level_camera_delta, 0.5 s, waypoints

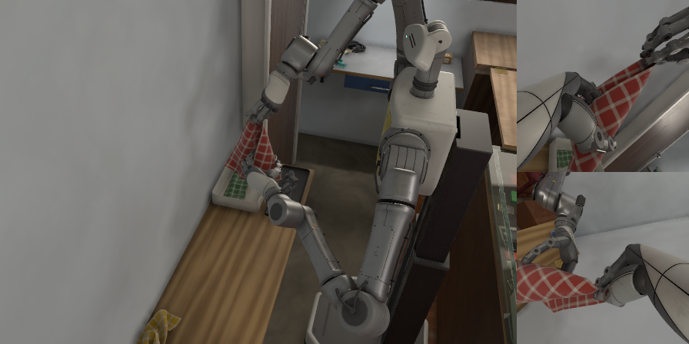R 1 788 1143, -61 79 9, -15 0 -99, 0, tips 18 45 135, 27 52 135, 8 54 137, -12 52 132. L 33 930 1123, 23 11 97, 96 15 -25, 61, tips 12 -13 134, 25 -89 135, 7 -90 136, -12 -91 131. Base. Camera 1371, 1 66 75, 100 -1 0

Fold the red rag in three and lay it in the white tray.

R500500500t503529488i494485493m497489494r500500500 L500534498499500496501t500499500i500500500m500500500r500500500 B500500500
